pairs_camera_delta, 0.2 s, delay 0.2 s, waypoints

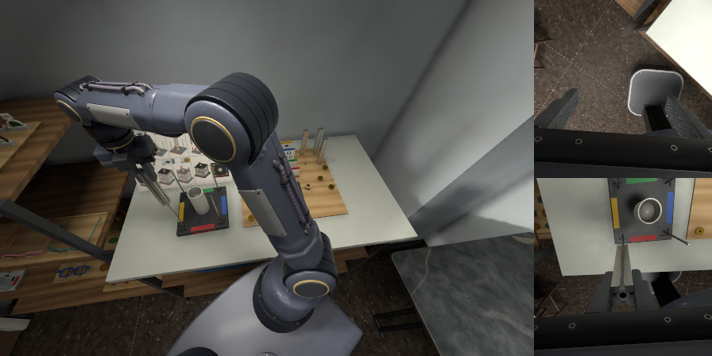R -323 -2 543, 0 62 79, 98 -15 11, 22. L -548 234 359, 0 62 79, 74 -53 41, 110. Base. Head -42 52. Camera 1601, 0 -62 -79

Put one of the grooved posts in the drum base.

R: position x=+2 y=+10 z=+3 rotation rx=+1.5 ry=-0.5 rz=+0.4 grip=-10 | L: position x=+0 y=+0 z=+0 rotation rx=+0.0 ry=-0.1 rz=+0.0 | base forward=+0 left=+0 turn_left=+0.0 | head pan=+0.4 tilt=-0.1
